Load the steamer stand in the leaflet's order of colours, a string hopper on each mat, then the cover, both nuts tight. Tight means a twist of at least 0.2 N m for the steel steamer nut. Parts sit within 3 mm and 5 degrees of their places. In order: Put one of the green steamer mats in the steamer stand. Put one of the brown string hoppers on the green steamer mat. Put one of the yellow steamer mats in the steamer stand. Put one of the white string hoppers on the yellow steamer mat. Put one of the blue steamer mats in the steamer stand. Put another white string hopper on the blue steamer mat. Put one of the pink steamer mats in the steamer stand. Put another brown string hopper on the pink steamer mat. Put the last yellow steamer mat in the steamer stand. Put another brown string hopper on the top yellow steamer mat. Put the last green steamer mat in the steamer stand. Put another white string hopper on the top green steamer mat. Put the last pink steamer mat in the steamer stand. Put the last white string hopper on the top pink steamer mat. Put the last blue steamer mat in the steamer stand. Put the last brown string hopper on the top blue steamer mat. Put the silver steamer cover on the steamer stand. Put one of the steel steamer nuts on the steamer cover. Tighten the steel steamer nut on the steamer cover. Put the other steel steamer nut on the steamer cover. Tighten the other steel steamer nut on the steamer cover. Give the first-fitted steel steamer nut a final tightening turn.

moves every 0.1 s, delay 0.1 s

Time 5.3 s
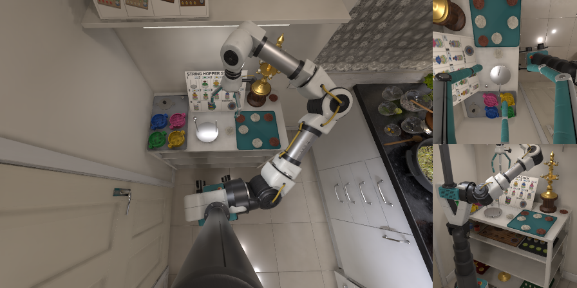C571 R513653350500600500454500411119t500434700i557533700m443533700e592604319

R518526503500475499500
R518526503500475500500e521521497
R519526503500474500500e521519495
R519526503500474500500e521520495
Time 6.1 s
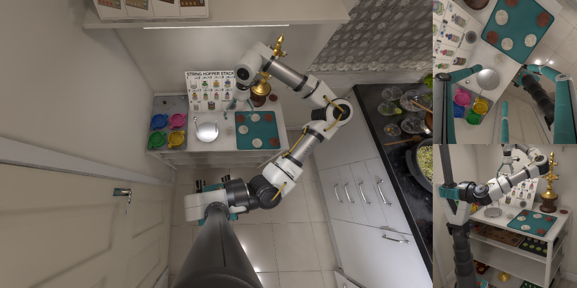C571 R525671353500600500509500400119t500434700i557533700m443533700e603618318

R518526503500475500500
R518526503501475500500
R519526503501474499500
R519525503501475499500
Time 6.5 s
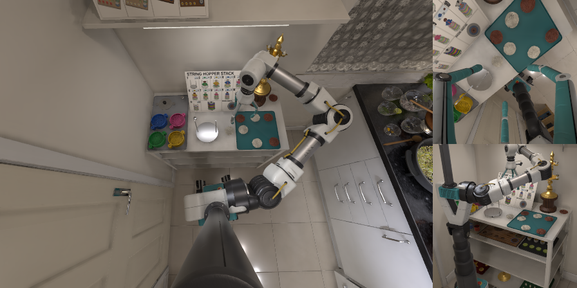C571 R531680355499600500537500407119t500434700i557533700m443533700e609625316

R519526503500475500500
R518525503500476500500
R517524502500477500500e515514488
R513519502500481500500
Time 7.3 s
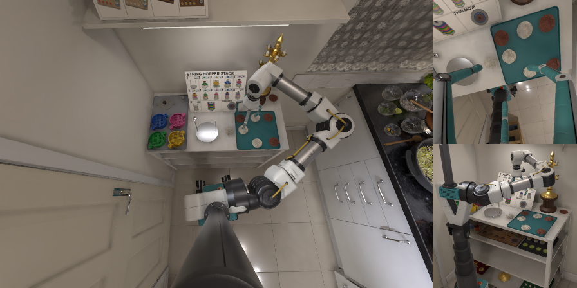C571 R541694357500600500573500431119t500434700i557533700m443533700e616633311

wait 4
R498498498
hold
R498498498
hold
hold
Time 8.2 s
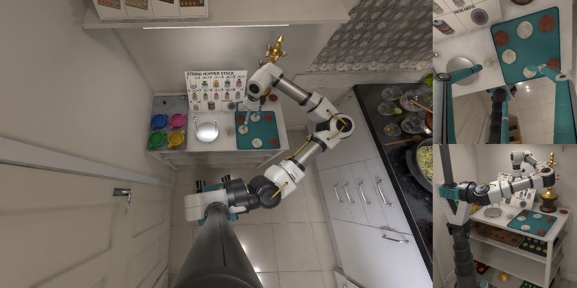C571 R541694357500600500573500431119t500434700i557533700m443533700e616633311

B500503503
B502514512
B503529524
R492498499500499499500 B504543535
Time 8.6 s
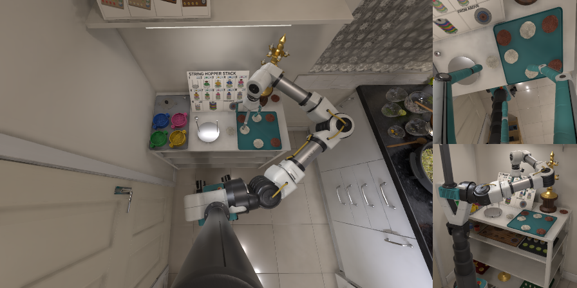C571 R539694357499600500573501431119t500434700i557533700m443533700e612633312

B505552542
B505555545
B505551543
B504541536
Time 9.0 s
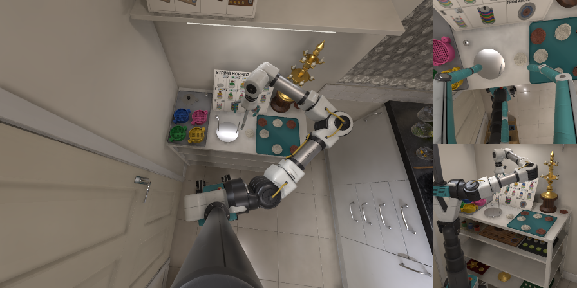C571 R538693356500600500574500432119t500434700i557533700m443533700e617632310

R508500499 B503527525
B501511512
hold
hold
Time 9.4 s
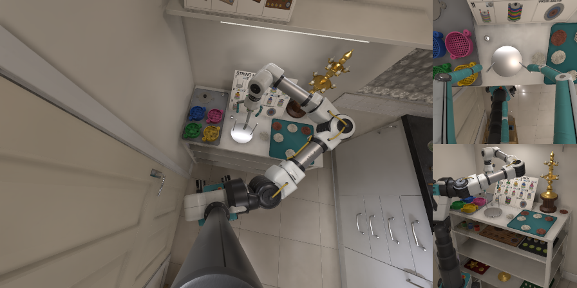C571 R545693357501600500573499432119t500434700i557533700m443533700e623634311

hold
hold
hold
hold
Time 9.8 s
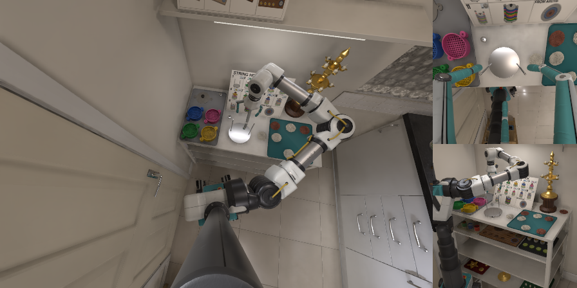C571 R541694357499600500573500432119t500434700i557533700m443533700e616634310

hold
hold
hold
hold
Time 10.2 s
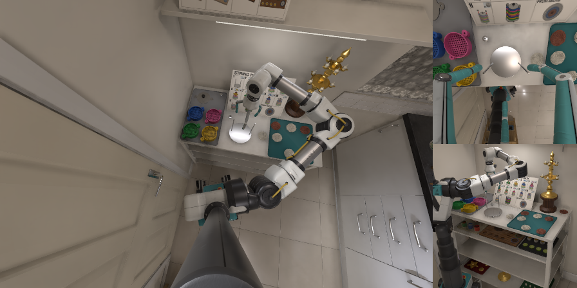C571 R541693357500600500573500432119t500434700i557533700m443533700e616633311

hold
hold
hold
R491499499500498500500
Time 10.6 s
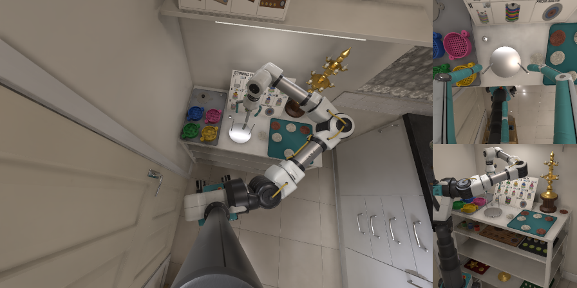C571 R541693357500600500573500432119t500434700i557533700m443533700e616633311

R481499499500495500500
R465499500500490500500
R451500501500486500500
R439504502500483500500
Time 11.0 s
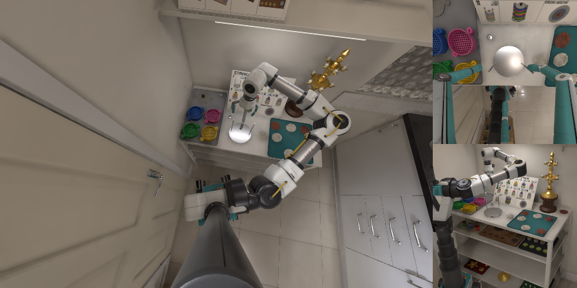C571 R534694357500600500578500437119t500434700i557533700m443533700e613632314

R432508502501481500500e455493536
R430513501501480500500e452495535
R431518501501480500500e451499533
R432523501500481500500e448504532
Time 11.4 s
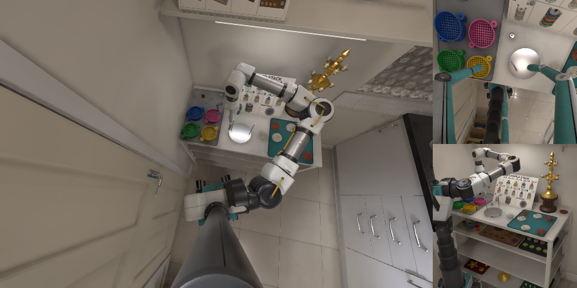C571 R513697358500600500589500455119t500434700i557533700m443533700e598630326

R434527501500481501500e449509529
R436531501500482501500e449511526
R437533501501482501500e449514523
R437534501501482501500
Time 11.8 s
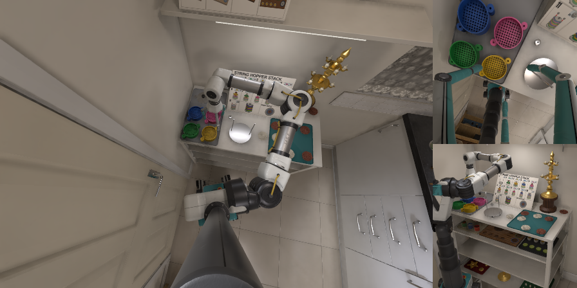C571 R493706359500600499597499474119t500434700i557533700m443533700e580631337

R437535501501482501500
R437534501501482501500
R438534501500482500500
R439535501501483500500
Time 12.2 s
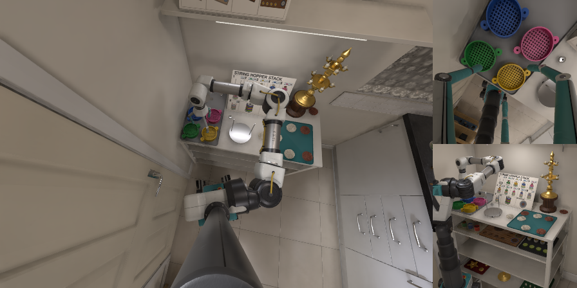C571 R473717359500600500600500495119t500434700i557533700m443533700e562636343

R441536501501484501500
R450536500501486501500
R462535500501489501500
R476531499501493501500
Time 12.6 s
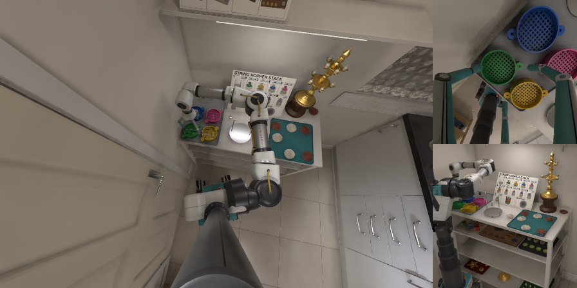C571 R455729360500600500599500512119t500434700i557533700m443533700e544644345

R487526499501496501500
R494517499
hold
R499503499500500500500
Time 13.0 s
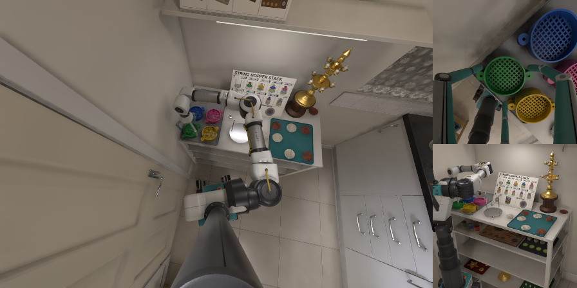C571 R451737360500600500599500517119t500434700i557533700m443533700e538649346

hold
hold
R499499499
R499500499
R499502499
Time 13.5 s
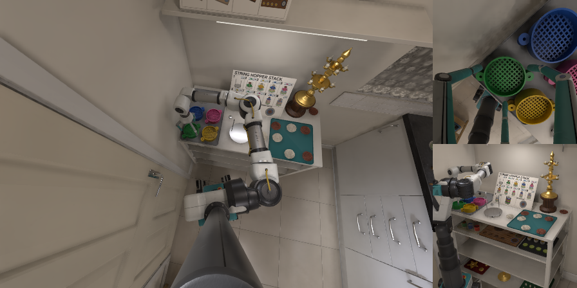C571 R451738360500600500599500517119t500434700i557533700m443533700e538650346

R499504499
R499505499
R499505499
R499505499
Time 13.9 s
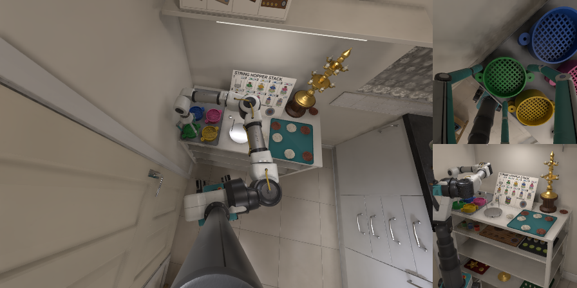C571 R451739360500600500599500517119t500434700i557533700m443533700e537651346

R499505499
R499506499
R499506499
R499506499
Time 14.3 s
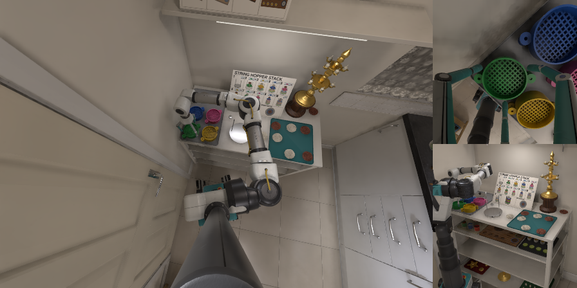C571 R451741360500600500599500517119t500434700i557533700m443533700e537652346

R499504499
hold
hold
Rt500502500i498499500m501499500
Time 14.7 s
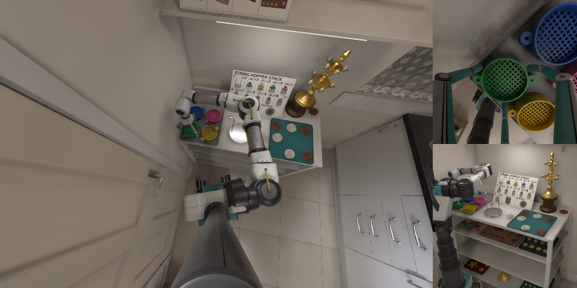C571 R451743360500600500599500517119t500434700i557533700m443533700e537653346

Rt500508500i493496500m506496500
Rt500511500i490495500m509494500
Rt500502500i497498500m502499500
Rt500509500i487492500m513493500
Rt500519499i474485498m526485498
Rt500527497i466481495m534480495
hold
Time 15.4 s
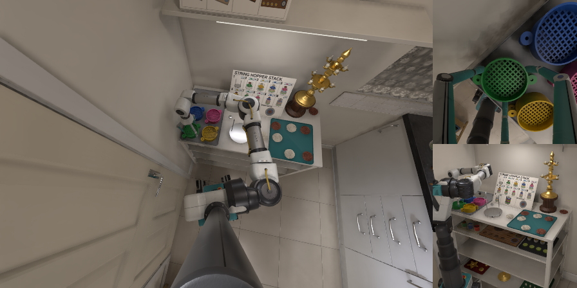C571 R451743360500600500599500517106t500441700i551529700m448530700e537653346

Ri466481495
Rt500523498i466480495m534480495
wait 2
R499491498
R500480498
R501462499
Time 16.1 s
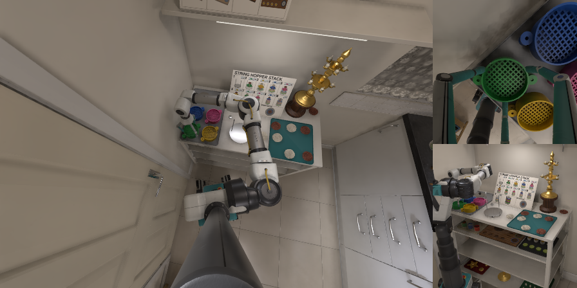C571 R451743360500600500599500517105t500443699i551529700m448530700e537653345

R504448499500501500500
R508437499500502500500
R513431498500504500500
R520429498500506500500e523462496
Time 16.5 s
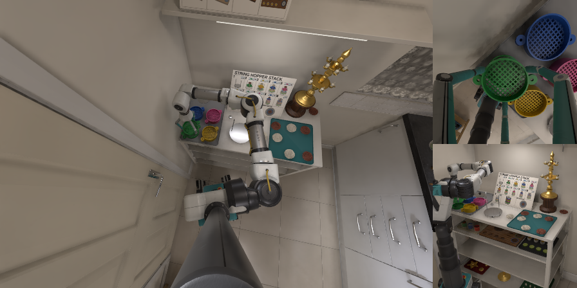C571 R452728360500600500599500516105t500443699i551529700m448530700e540645345

R527431497500508500500e529461494
R538438497500511499500
R549448497500514499500
R559461497499517499500
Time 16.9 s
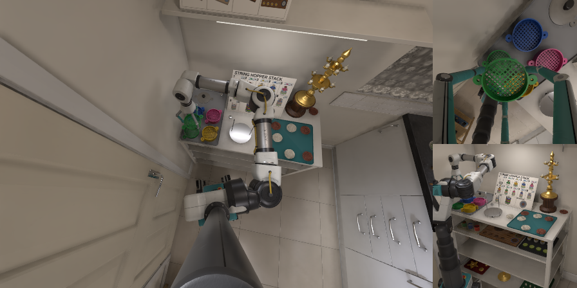C571 R460706360499600501600501508105t500443699i551529700m448530700e548632344

R566473496499519500500
R571485496499520499500
R572492496500521499500t500524498i466481495m534481495
R573497495500521499500
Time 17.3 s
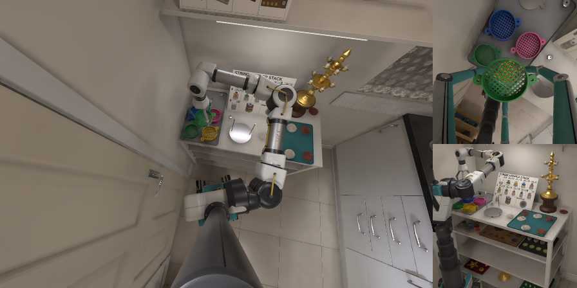C571 R480696359499600500599501488105t500443699i551529700m448530700e568628340

R573498495499521499500e567503473
R573499496499521499500
R573499496499521499500
R573499496500521499500
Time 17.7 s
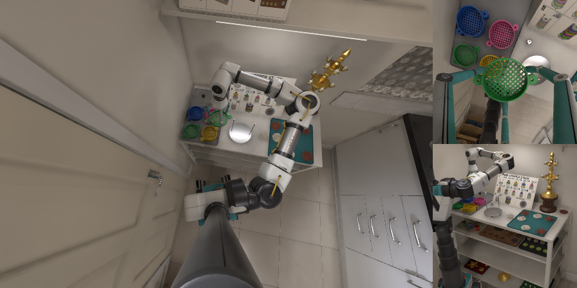C571 R504696359499600500594501465105t500443699i551529700m448530700e589629332

R572499496500521499500
R570500496500520499500
R564501496500519499500e548512459
R550506496500515499500i465482495e535509467
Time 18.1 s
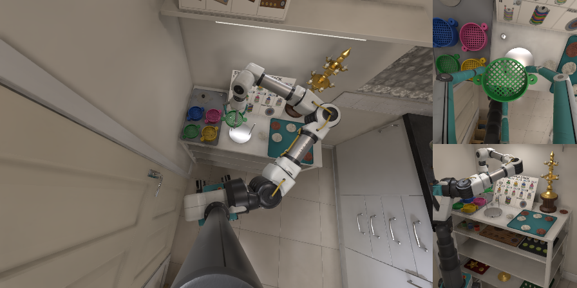C571 R527696358500600500583501444105t500443699i551529700m448530700e607633320

R533509497500510499500e524510477
R516509498e514508487
R506505499
hold
